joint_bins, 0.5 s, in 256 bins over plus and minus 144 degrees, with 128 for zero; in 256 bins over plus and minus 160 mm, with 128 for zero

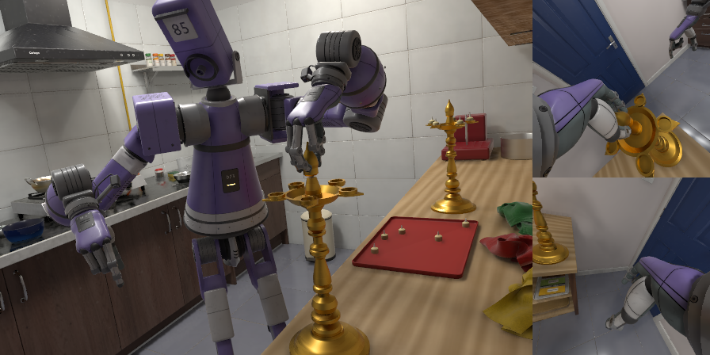R joints 5 46 26 126 61 -82 18, 381 -331 193, 0 26 -97, 100 0 0, 52, tips 15 1 125, 15 93 126, 6 43 74, -10 40 66. L joints 100 26 -57 78 86 -84 -13, 556 40 378, -1 1 -100, -46 89 1, 24, tips 16 -26 124, 24 -65 126, 6 -65 125, -10 -40 61. Torso joints 501. Base. Camera 1231 -257 505, -94 29 -19, 32 94 -12

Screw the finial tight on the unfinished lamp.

128 128 128 128 128 128 128 138 128 128 128 128 128 128 128 128 128 128 128 128 134 115 129 97 138 110 82 23 128 134 130 128 123 129 128 126 129 128 128 127 128 128 128 128
